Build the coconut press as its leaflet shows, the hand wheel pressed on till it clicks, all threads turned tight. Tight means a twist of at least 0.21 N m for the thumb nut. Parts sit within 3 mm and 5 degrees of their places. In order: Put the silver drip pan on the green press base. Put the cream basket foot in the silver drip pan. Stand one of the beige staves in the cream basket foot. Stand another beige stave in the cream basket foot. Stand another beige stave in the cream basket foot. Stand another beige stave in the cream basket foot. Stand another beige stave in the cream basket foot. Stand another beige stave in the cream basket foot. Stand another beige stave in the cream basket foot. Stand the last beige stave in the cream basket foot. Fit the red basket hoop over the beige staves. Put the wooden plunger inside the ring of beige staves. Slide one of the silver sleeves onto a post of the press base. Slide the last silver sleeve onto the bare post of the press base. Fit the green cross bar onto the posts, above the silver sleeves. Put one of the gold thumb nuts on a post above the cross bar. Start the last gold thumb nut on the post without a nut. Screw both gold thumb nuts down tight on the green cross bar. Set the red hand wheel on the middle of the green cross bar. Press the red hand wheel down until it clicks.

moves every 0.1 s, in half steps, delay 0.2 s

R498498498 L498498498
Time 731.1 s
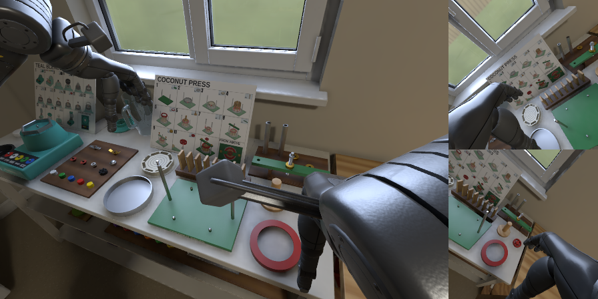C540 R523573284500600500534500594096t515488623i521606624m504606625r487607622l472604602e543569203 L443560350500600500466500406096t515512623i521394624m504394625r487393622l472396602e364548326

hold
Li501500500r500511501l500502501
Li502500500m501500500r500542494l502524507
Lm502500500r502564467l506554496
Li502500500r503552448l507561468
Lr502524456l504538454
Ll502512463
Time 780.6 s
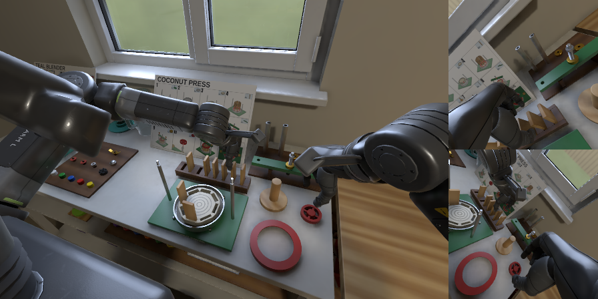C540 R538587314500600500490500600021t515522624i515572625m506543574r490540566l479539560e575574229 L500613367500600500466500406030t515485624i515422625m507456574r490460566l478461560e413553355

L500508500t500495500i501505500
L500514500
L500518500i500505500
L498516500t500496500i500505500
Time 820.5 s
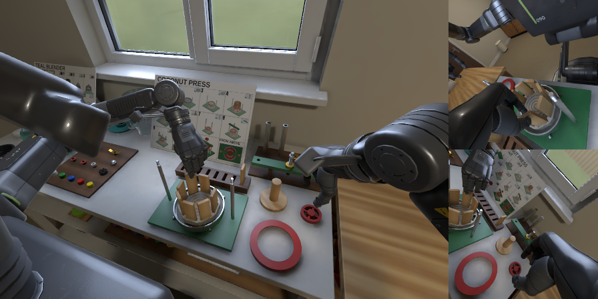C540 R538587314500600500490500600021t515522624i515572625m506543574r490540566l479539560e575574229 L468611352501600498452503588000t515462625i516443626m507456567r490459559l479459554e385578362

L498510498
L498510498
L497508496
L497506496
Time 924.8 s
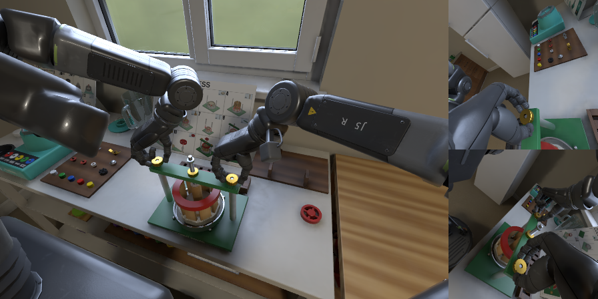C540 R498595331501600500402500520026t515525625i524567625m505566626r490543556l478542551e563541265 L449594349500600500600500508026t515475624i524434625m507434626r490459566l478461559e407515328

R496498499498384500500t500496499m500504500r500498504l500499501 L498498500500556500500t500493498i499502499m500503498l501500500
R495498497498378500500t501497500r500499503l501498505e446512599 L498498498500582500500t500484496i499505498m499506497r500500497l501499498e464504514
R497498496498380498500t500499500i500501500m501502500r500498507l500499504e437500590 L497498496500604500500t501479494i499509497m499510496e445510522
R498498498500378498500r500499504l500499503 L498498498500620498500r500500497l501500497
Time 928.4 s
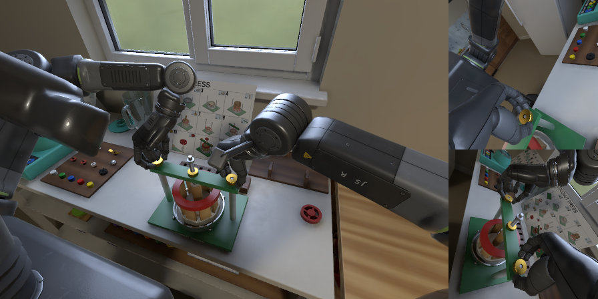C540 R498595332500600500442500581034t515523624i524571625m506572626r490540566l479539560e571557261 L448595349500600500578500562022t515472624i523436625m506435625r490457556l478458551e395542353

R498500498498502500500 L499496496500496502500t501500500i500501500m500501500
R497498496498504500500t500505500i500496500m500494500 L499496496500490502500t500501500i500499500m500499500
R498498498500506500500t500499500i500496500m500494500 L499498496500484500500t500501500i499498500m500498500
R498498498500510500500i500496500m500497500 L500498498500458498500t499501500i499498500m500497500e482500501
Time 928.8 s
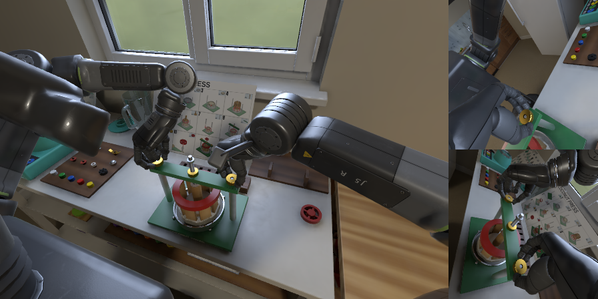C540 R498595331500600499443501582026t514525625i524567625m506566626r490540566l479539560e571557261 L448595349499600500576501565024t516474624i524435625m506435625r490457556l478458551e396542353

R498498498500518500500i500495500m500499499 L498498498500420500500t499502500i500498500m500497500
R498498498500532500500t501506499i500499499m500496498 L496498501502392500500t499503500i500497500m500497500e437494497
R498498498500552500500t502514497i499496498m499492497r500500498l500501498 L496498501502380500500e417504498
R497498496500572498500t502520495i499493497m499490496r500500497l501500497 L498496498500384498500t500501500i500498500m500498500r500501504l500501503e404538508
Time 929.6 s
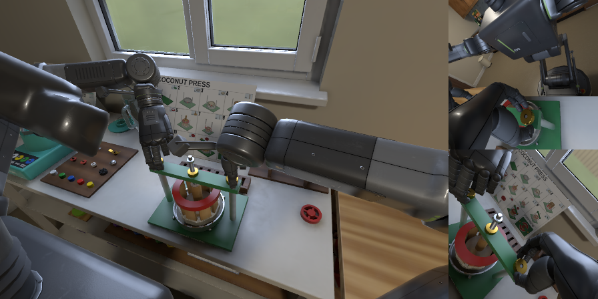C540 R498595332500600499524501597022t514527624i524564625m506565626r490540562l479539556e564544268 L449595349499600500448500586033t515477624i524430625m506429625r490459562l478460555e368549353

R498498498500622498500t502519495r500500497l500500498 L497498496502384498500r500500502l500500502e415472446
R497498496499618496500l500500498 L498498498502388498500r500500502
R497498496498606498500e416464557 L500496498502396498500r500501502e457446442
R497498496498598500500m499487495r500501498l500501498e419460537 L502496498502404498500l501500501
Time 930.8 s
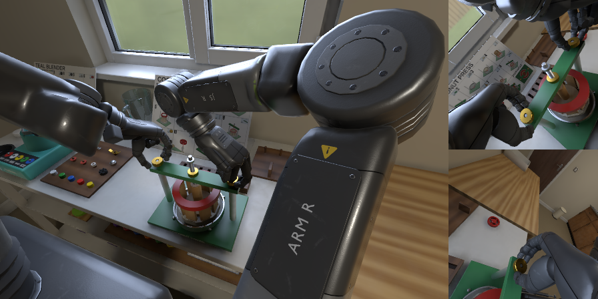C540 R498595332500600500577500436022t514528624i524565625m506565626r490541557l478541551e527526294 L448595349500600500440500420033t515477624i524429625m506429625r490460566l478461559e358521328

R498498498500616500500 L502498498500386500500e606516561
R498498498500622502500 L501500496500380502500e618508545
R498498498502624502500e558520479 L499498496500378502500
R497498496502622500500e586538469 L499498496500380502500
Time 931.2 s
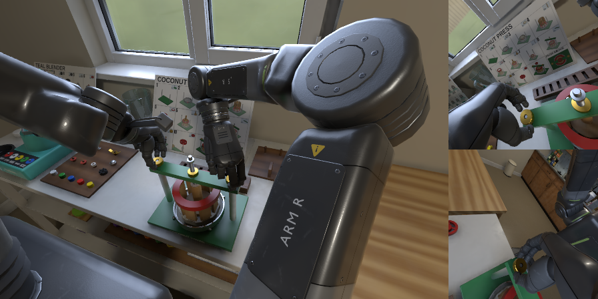C540 R498595332500600500505500400022t515528624i524565625m506565626r490542556l478542551e529527294 L448595349500600500516500401033t515477624i524429625m506429625r490460566l478461559e378523338

R499498496500624500500e598546455 L499498496500378502500
R498498498500622502500t500513496i499493498m500491496r500501499e594540439 L499500496498380500500e579498490
R498498498500620502500i499494499m500491497e584530425 L498500498498384500500e565498488
R498498498500610500500t500516495i498493498m500490496e567522423 L498498498500394500500e552492482
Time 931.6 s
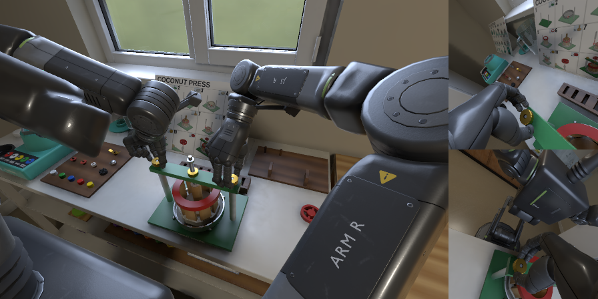C540 R498595331500600500425500434022t515527624i524564625m506564625r490542556l478542551e548534284 L449595349500600500586500449033t515477624i524429625m506429625r490460566l478461559e398520336

R498498498500602500500t500514496i498494499m500491497e555520425 L495498497500404502500e559470449
R498498500500606500500t501515496 L498498498500436500500e550468444
R498496498500612500500 L500496500500474498500
R498496498500582500500t502516496i499493498m500490496
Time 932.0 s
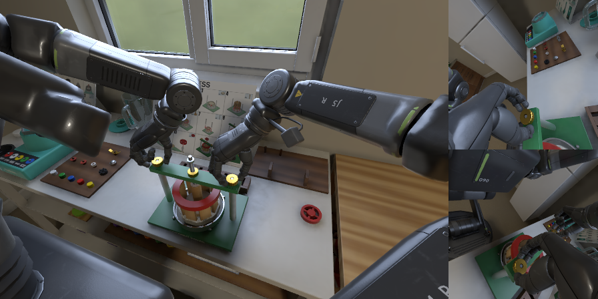C540 R498595331500600499400500506022t513527624i524564625m506564626r490543556l478542550e559537267 L449595349499600500599501513033t515477624i524429625m506429625r490460566l478461559e409515327

R498498500502534500500t503518495i499492497m500489495
R498498500t504519495m500488495
Rt504520494i499493498
R498498498500500500500t503514496i499495499m499492497 Lt500498500i500502500m501502500
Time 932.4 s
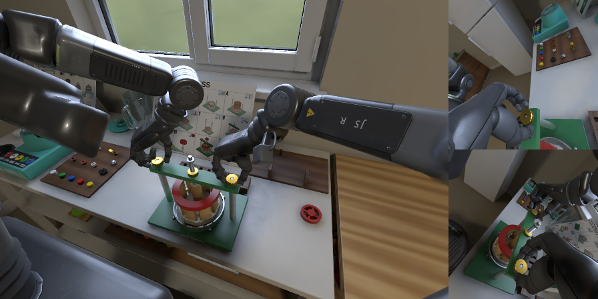C540 R498595331500600500409500541022t513527624i524563625m507564625r490543556l478542550e559532259 L449595349500600500599500515033t515477624i524429625m506429625r490460566l478461559e409515327

R498498498500498500500t501506499i499498500m500496499e507510505 Lt500495500i500505500m501505500
R498498498500494498500t500499500i499500500m500501500e509516509 L496498499502502500500i500505500
R500498500500488498500t500499500i500501500e512524514 L496498501502504500500t500496500i500505500m500505500
R498498500500480500500t500498500i500501500m500501500e515532520 L498498500500506500500t500501500i500505500m500505500
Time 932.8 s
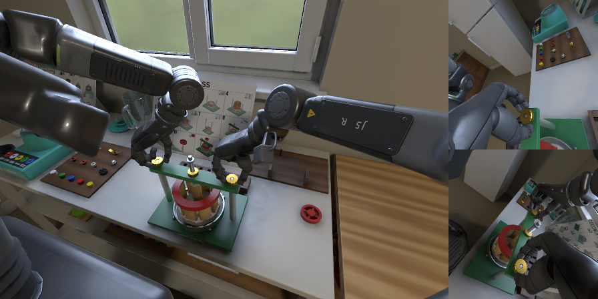C540 R498595331500600500408500540024t513526624i524564625m507565626r490543556l478542550e560534259 L449595349500600500599500514026t515474624i524433625m507433625r490460566l478461559e409515327

R498498500500454500500t499498500i500502500m500502500e514544542 L498498498500510500500i500506500m499500500e490508514
R500498498500420498500t500496500i500504500m500505500r500500501 L498500498500516500500t501493499i499503499m500503499r500500499e485512520
R498500500500398498500t501497500i500505500m500506499r500499502l500499501 L498500500500532500500t501485497i498506498m500506497r500500497l501499498e480512525
R496498501500388500500t501499500i500504500m500504500r500498506l501498505 L498498500500552500500t502479494i498509496m500510496
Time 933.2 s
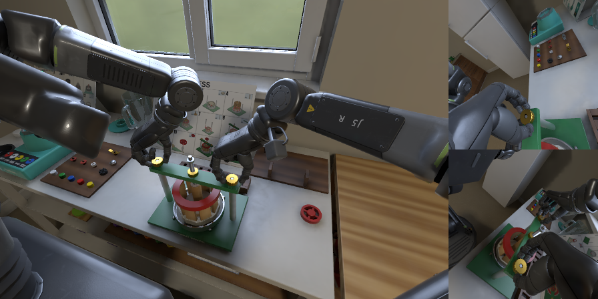C540 R498595331501600500400501506029t513523624i524568625m507568626r490543556l478542550e562542268 L448595349499600500600501507024t515475624i525436626m506435626r490460566l478461559e407516329

R496498499498382500500t501500500i500502500m500501500r500499504l501497505 L498498498500578498500i498510497r500500497l501499497e464506518
R495498497498380500500t501501500r500499506l501498506e441508592 L498498498500602500500t501487496i499507497m500507497r500500497e445512524
R496498499498380498500r500499505 L496498501500618500500t501487496i499508498l501500498
R496496499500382498500l500500503e438502570 L498498498500620500500t501484496i499509498m499508497r500500497l500500498
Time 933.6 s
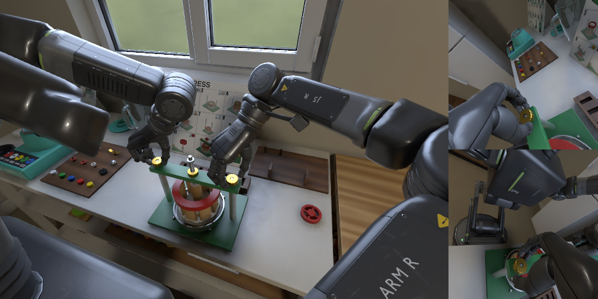C540 R498595331500600500429500430034t514522624i524571625m507572626r490541561l479539556e553545287 L449595349500600500589500454022t515472624i524435625m506435625r490460562l479460556e399518333

R496498499500380498500e431478553 L498498498500622500500t502481495i499509498m499508497l500500498e404532535
R498498498500380498500r500500501l500500501e418440531 L498498498500622500500t502480494r500499497l500500498
R496496499500382498500l500500501e411410503 L498498498500620498500t501481494i498510497m500509497r500499497l500499498
R498498498500380498500e424418489 L498498498500622500500l500499498
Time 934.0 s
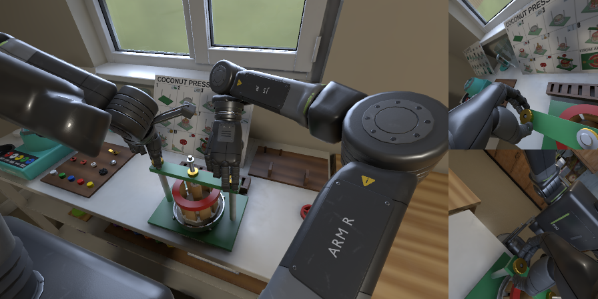C540 R498595332499600500517500402034t515522624i524571625m507571626r490540565l479539559e540540298 L449595349500600500510500400021t515472624i524436626m506436625r490459559l479460554e380523339

R500496498502384498500e449442483 L498498498500620500500
R502498498500394498500e475462480 L500498498500610500500r500499498l500499498
R502498498500398500500 L500498500500604500500
R502498498500406500500e515488478 L500498500500596500500
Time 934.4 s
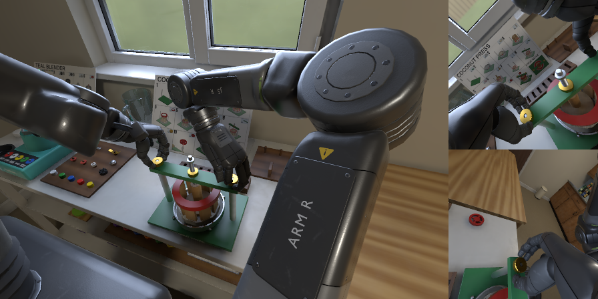C540 R498595332500600500578500438034t515522624i524571625m507571626r490540566l478539559e529527294 L448595349499600500439500421021t516472624i524435626m506435625r490459557l478459552e356538342

R502498498500410500500 L500498500500592500500
R501496496500410500500 L500498500498592500500e484586529
R499498496500408500500 L500498500496596501500t499482494r500499500e507606544
R500498498500406500500e555510461 L500500500496598501500
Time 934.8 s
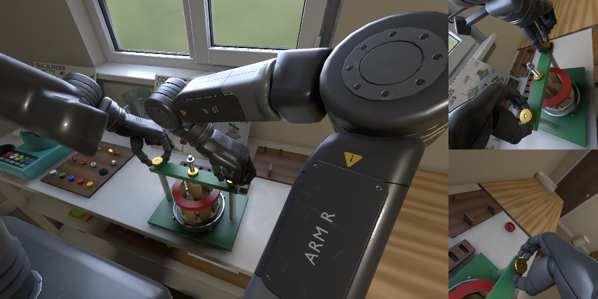C540 R498595332500600500600500501034t515522624i524571625m507571626r490540566l478539559e534526289 L448595349499600502403500477021t516472624i524435626m506435625r490458556l478458551e347554345

R500498498500398500500 L500498498498606500500e546556540
R499496496500392502500 L500498498498614500500
R502502498500386502500 L500500498496620503500
R502500500500384500500 L500498498498622502500e605514541
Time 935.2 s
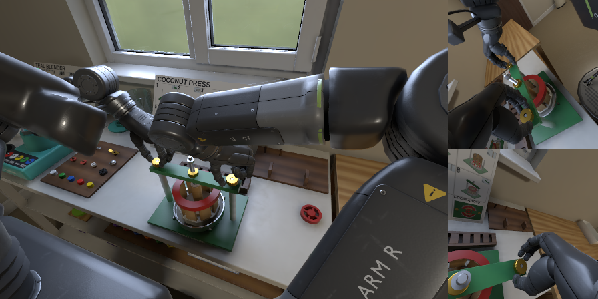C540 R497595331500600499565501576034t515522624i524571625m507571626r490540566l478539559e548530280 L448595349501600501420500560021t514471624i524435626m506435626r490457556l478458551e356568354

R502498498500388500500 L500498498498618502500
R499498496500392502500 L500498498499612504500
R499498496500398502500 L500498498499608504500e601490515
R500498498500402502500 L500498498500602502500t500486496i499509497m500509496e579456502
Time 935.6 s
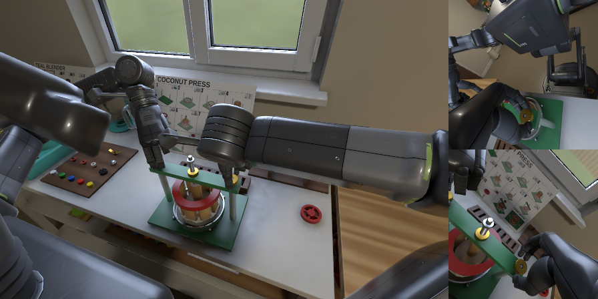C540 R498595331501600499499501600034t515522624i524571625m507571626r490540566l478539559e566546266 L448595349501600501481499598021t514471624i524435626m506435626r490457556l478458551e376571361

R498496500500410502500e525562488 L500498498500600502500t500484495i499510497m500510496e567414488
R498498500500444502500 L500498498500602502500t501482495e560372469
L500496498500604502500t500488497i499506498m500506498e559360451
R500498498500496502500 L498496498500574502500t500486497i498507498m500507498e544406459
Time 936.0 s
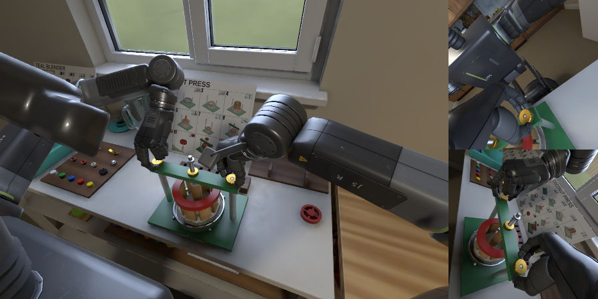C540 R498595332501600500443500582034t515522624i524571625m507571626r490540566l478539559e571558262 L449595349500600500553500585021t514472624i524436625m506435625r490457556l478458551e390554358

L498498498500534502500t501484496i498508498m500508497
Lt501481494i498509497m500509496
hold
Lt501487497i499506498m500506498
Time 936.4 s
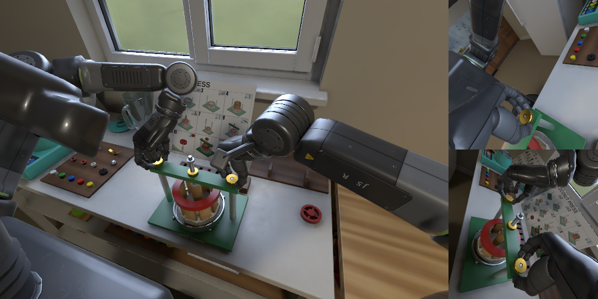C540 R498595332500600500442500581034t515522624i524571625m507571626r490540566l478539559e571558261 L448595349499600500578501562021t513472624i524436625m506435625r490457556l478458551e396542353

hold
Rt500504500i500496500m500495500 L498496498500498498500t501492498i499504499m500504499
R496498499500502498500t500505500i500495500m500494500 L498496498500496498500t500498500i500501500m500501500
R495498497500504498500i500495500m500494500 L498498498500492498500t500501500i500499500m500500499
R495498497500504500500t500499500i500495500m500494500 L497498496500486498500t500501500i500499500m500499500
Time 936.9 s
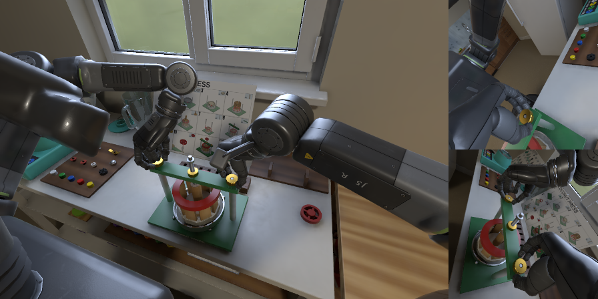C540 R498595332500600500442500581030t515524624i524569625m507569626r490540566l478539559e571558262 L448595349500600500578500563023t513473624i524435625m506435625r490457556l478458551e395542353

R498498498500508500500i500495500m500499500 L498498498500470498500t500501500i500498500m500498500e488498500
R498498498500516500500i500494500m500499499 L498498498500432500500t500502500i500498500m500497500e467496499
R498498498500528500500t501505499i499498499m500496498 L498498498500398500500t500504500i500496500m500496500e443494496
R498498498500546498500t501513497i498495498m499492497r500500498l501501498 L496496499500382498500
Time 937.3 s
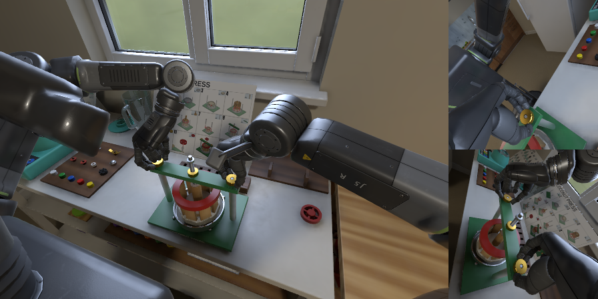C540 R498595332500600500446500584025t514524624i524564626m507566626r490540566l478539559e571557262 L449595349501600500566499575027t513475624i524433626m506433625r490457556l478458551e392542353

R498498498500566498500t502519495i498492497m499489496r500500497 L498498498500382498500t501502500r500501502l500501501e406532506
R498498498500586500500t501514497i499493498m499491497l501501497 L498498498498390498500t501500500i500499500m500499500r500503503l501502505e401562513
R498498498500598500500i499492498r500500497 L496498501498396498500r500502506l500501504e405554502
R498498498500608500500t502515496i499491497m500490496r500500497l500500498 L496496501500392498500t501500500r500501504l501502504
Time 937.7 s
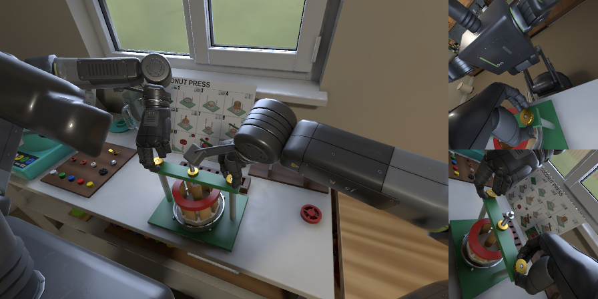C540 R498595331500600500491500600022t515527624i524564625m506565625r490540563l479540557e567550265 L449595349500600500480500598033t514478624i524430626m506429625r490459558l478459552e374547354

R497498496500618498500t502518495m500489496r500500497l500500498 L498498498500386498500t501500500r500500503l500501504
R497498496500622498500i498491497r500500497l500500498 L499498496500382498500r500500502l501501504e416478450
R497498496500620498500l500501498e402440573 L499496496500384498500r500500502
R497498496500610500500m500488495r500501497l500501498e406440549 L499496496500394498500r500500502
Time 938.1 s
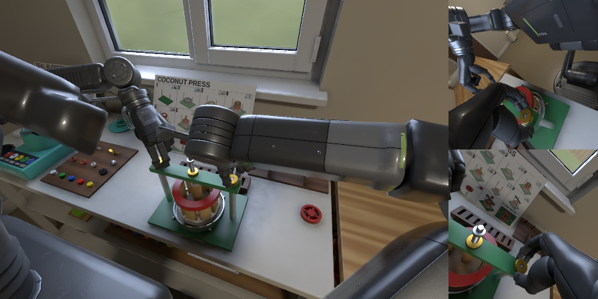C540 R498595332500600500567500574021t514528624i524563625m506565626r490540560l479540554e552536280 L448595349500600500415500552033t515478624i524429626m506429625r490460562l478461558e354548347

R497498496500600500500e417452537 L499496496502404498500r500500502l500500501
R497498496498592500500i498490497l500501498e423460526 L499498496502410500500r500500502
R497498496498586500500r499501499e436470520 L502496498502418500500
R497498496500580500500 L500496498500424500500e521442463
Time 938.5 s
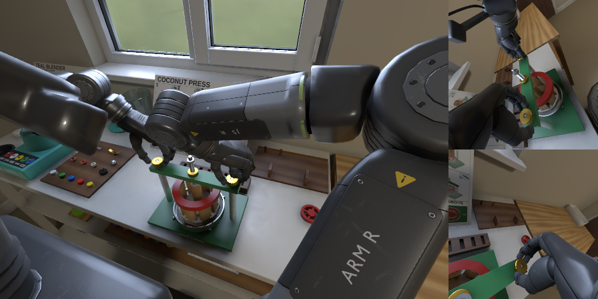C540 R498595332501600501598499517021t514528624i524564625m506565626r491541557l479541552e535525288 L448595349500600500400500491033t515478624i524429626m506429625r490460565l479461559e348535335

R497498496500578502500 L500498498500424500500e525470488
R498498498498582502500r500502499 L500500498500420500500e534486509
R498498498500588502500 L502498498502416500500e548490523
R495498497500592502500t500515496i499491497m499490496e497518521 L502496498502410500500e564494537
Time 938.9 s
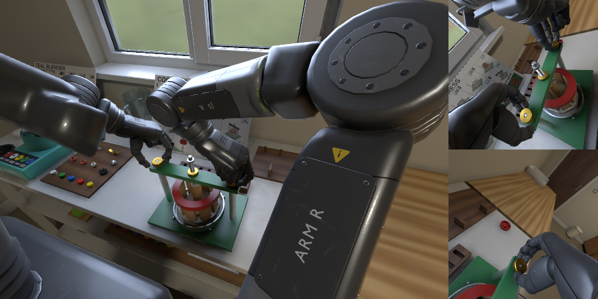C540 R498595331501600500591499459021t515528624i524564625m507565626r490542557l478542551e527524292 L448595349500600500421500438033t515478624i524429626m506429625r490460566l479461559e353527330

R495498497500604502500t501517495i499490497m499489496 L502498498500398500500e589502551
R498498498500616502500t500518495 L502498498498386500500e612500548
R498498498500622502500i498490497 L501498496498380500500i500499500
R498498498502624502500e550516480 L499498496500378500500
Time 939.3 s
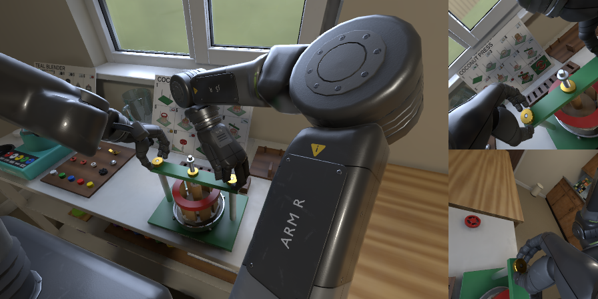C540 R498595331501600500542499409021t515528624i525564625m506564626r490543556l478542551e528527295 L448595349501600500479500402033t515478624i524429626m506429625r490460566l479461559e370526339

R498498498502622502500e570526471 L499498496500380502500
R496498499502622502500e591538458 L499500496498380502500
R496498499500622500500t500512497i498493498m500492497e599544443 L499500496496380501500e583492487
R498498498500622500500t499512497e588532426 L498500498498382500500e567494486
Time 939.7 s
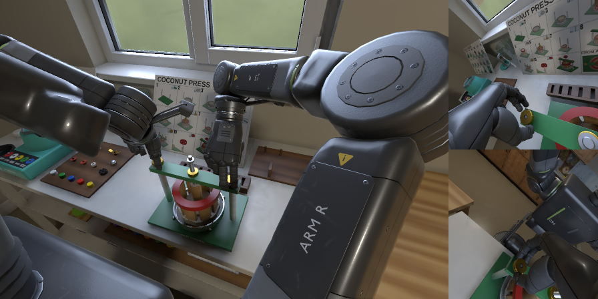C540 R498595331501600500446501416021t515527624i525563625m506564626r490543556l478542551e542531288 L449595349501600501569500428034t515478624i524429626m506429625r490460566l479461559e392521337

R498498498500614500500i498494498e573522420 L496498499498390500500e554492482
R498498500502608500500t500514496i499493498m500491497e561522420 L495498497498398500500e563468446
R498498500502610500500t501515496m500491496 L498498498500428500500e555464437
R498498500502616500500t501513497i499494499m500492497 L500494500502468498500
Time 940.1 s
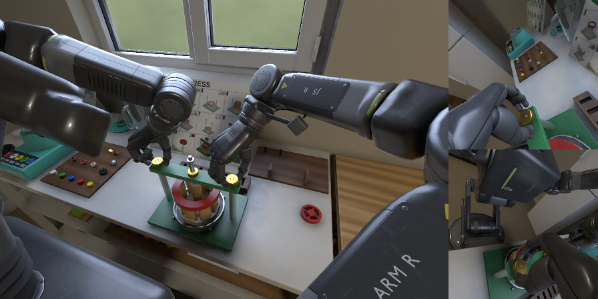C540 R498595331501600499403501475022t514527624i524563625m506564626r490543556l478542551e557537273 L448595349500600500600500492034t515478624i524429626m506429625r490460566l479461559e405517331

R498498500502584502500t501514496i498493498m500491496
R498496500502538502500t502516496i498492498m500489496
Rt502517495
Rt502513497i499495498m499492497 L500500500
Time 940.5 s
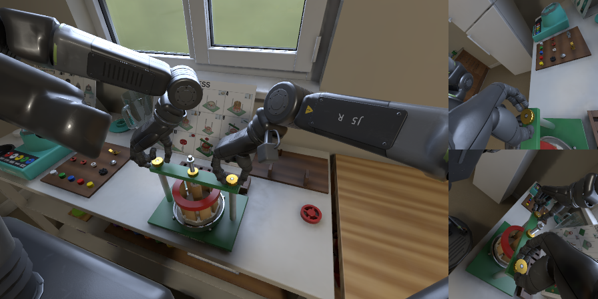C540 R498595331500600500409500541022t513527624i524563625m507564625r490543556l478542551e559532259 L448595349501600500599499516034t515478624i524428626m506429625r490460566l479461559e408515327

Rt501513497m499492497 Lt500498500i500502500m501501500
R498498498t500506499i499497499m500496499 L498498498500502502500t500495500i500506500m501505500
R498498498500496498500t499500500i500499500m501500500e505510507 L498498498t500495500
R498498500500490498500t500499500i500501500m501501500e512522514 L500500500498504502500t500495500i500506500m500505500
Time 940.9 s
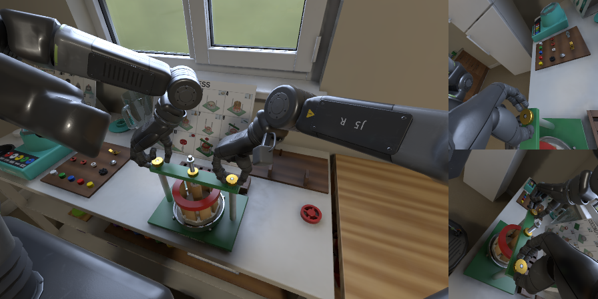C540 R498595331500600500409500541022t514527624i524564625m506564626r490543556l478542551e559532259 L449595349501600500599499515032t515477624i524429626m506430625r490460566l479461559e409515327

R498498500500482500500t500498500i500502500m500502500e515532522 L500500500498506500500t500501500i500506500m500505500
R498498498500454500500t500498500i500502500m500502500e516544542 L498500498500510500500t500498499i499502499m500501499e492506511
R498498498500422500500t500496500i500504500m500504500 L498498498500516500500t501491498i499505498m499505498r500500499l500500499e485510519
R498500500498400500500i500506500m500505499r500498503l501498502 L498500500500530500500t502482495i498508497m499507497r500500497l501500497e480514525
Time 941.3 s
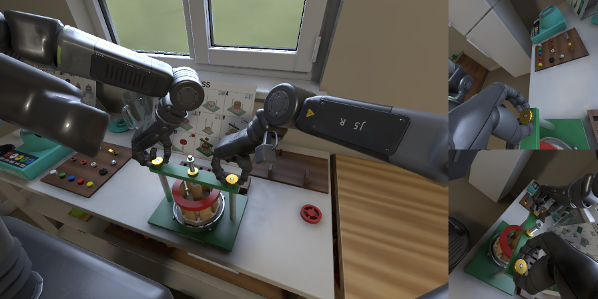C540 R498595331501600500403500525027t514524624i524566625m507567626r490543556l478542551e562538263 L449595349499600500599501510025t515475625i524435626m507434626r490460566l479461559e409515327

R498498500498388500500t501499500r500497504l501497503 L498498500500550500500t502479494i498510497m499509496
R496498499500382500500r500498506l500498505 L498498498500574498500t501481494r500500497e468504515
R495498497500378498500e439504594 L498498498500600498500i499511497m500509496r500500497l501500497e449510524
R496498499500378498500r500500502l500500503 L498498498500616498500
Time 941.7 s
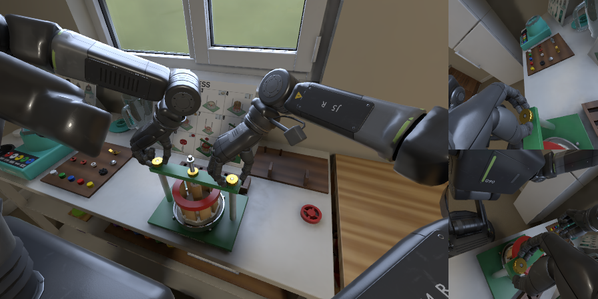C540 R498595332500600500409500459035t514522624i524571625m507571625r490541559l479539554e557545282 L449595349499600500599501483022t515472624i524435625m506435625r490460563l479461557e403517331

R496498499498380498500r500500502e432500575 L498498498500620500500m500509497r500500497
R498498498498380498500r500500502l501500502e431484555 L498498498500622500500i498510497r499500497l500500498e406532534
R498498498500380498500r500500502e420446532 L498498500500622500500
R496498499502380498500r500500502l500500502e412414505 L498498500500622498500
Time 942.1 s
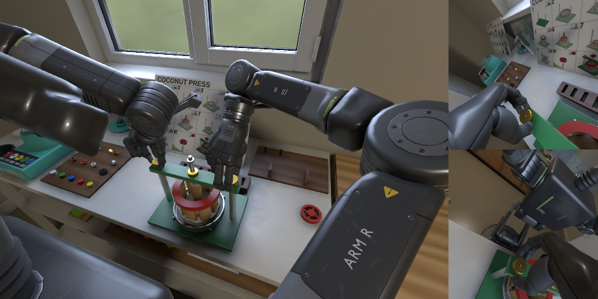C540 R498595331499600500473500404034t515522624i524572625m507572625r490540563l478539557e544544297 L449595349499600500553500415021t515472624i524436625m506435625r491460560l480461554e387520337

R497496496502380498500r500500502e420414490 L498498498500622498500t501480494r500499498l500499499
R500496498500384498500l500500501e452446487 L498498498500618500500
R502498498500390498500e471460480 L500498498500612500500
R502500498500396498500e490472477 L500500500500604500500t500481494r500498499l500499499
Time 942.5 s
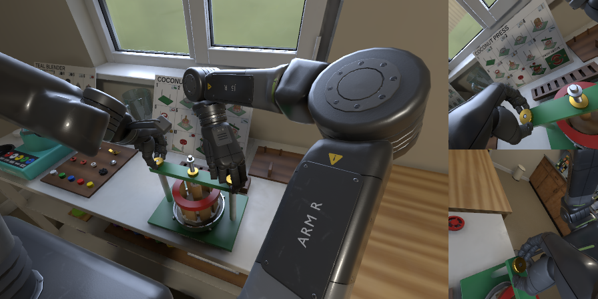C540 R497595331500600500556501417034t515522624i524572625m507572625r490540565l478539559e530529296 L448595349500600499468499405022t515472624i524436625m505436625r490460557l479460552e361533342

R502496498500404498500 L500498498500596498500
R502496498500410500500e527496476 L500498500498594498500
R502498498500410500500 L500498500498594500500e484584527
R500498498500408500500 L500498500498594500500
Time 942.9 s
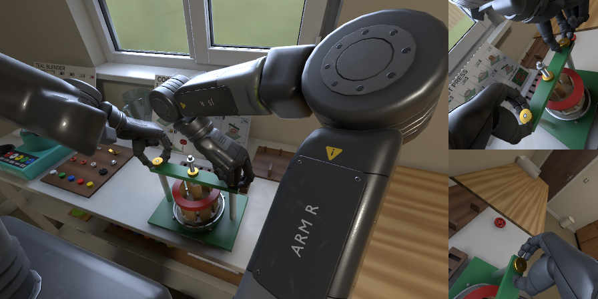C540 R498595332500600500597499477034t515522624i524572625m507572625r490541566l479539560e531525291 L448595349499600501412500452021t515472624i524435625m505435625r490458556l478459551e348548343

R500498498500406500500e557512461 L500500500498596500500e524576539
R501498496500400500500 L500498500498604500500
R501498496500392500500 L500498500496614501500
R502498498500420500500 L502498498496620503500e585524544
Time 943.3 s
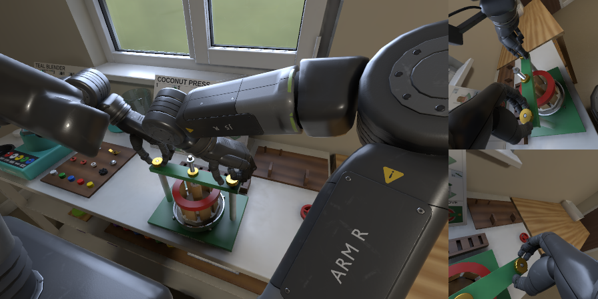C540 R497595331501600500585500552034t515522624i524572625m507572625r490541566l479539560e543528282 L448595349500600502404499529021t515471624i524435625m505435625r490458556l478459551e351564351

R502498498500466500500e534526485 L502498498496620503500
L500498498498622502500
R498500498500500500500 L500498498498624502500e618508529
L502498498498622502500t500483495i498512497r499499500l500499500e612494518
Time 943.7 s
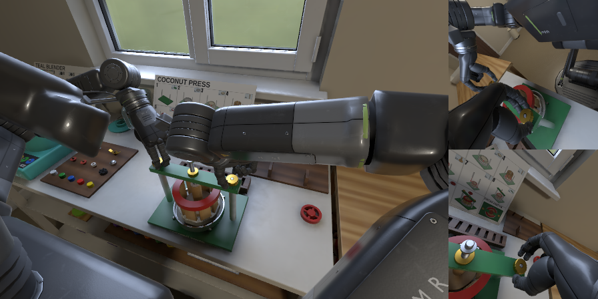C540 R498595331501600500561500579034t515522624i524572625m507572625r490541566l479539560e552533277 L448596349500600501450499587021t515471624i524435625m505435625r490458556l478459551e370568359

L502498498498614502500e591460502
L501498496500608502500e572406483
Re498502502 L501498496500606502500e565368462
L500498498500598502500e558376453
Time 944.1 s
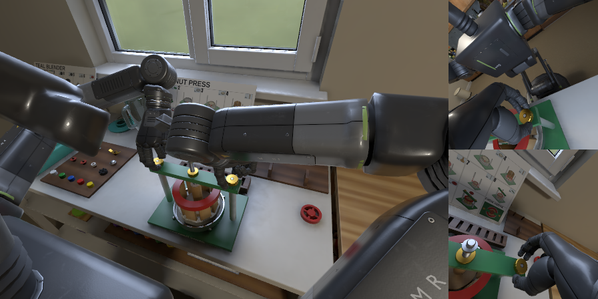C540 R498595331501600500561499579034t515522624i524572625m507572625r490541566l479539560e552533277 L449596349501600500533500594021t514471624i524435626m505435625r490457556l478458551e388559360

L500498498500560502500e537426466
L500498498500522502500
hold
hold
